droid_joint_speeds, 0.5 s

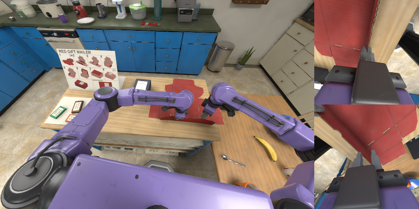R joints 73 57 99 112 -68 -107 25, 470 -216 99, 4 0 -100, 90 -43 3, 28. L joints 76 10 89 91 -76 -104 29, 442 -58 59, 8 0 -100, -99 -7 -8, 3. Torso joints 831. Base. Head 10 56. Camera 119 12 655, 55 10 -83, 17 -98 0

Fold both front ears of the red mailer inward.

[-0.33, 0.38, -0.05, 0.34, -0.48, 0.42, -0.89, 1.00, 0.00, 0.00, 0.00, -0.01, 0.00, 0.00, -0.01, 1.00, 0.000, 0.000, 0.000, 0.000, 0.00, 0.00]
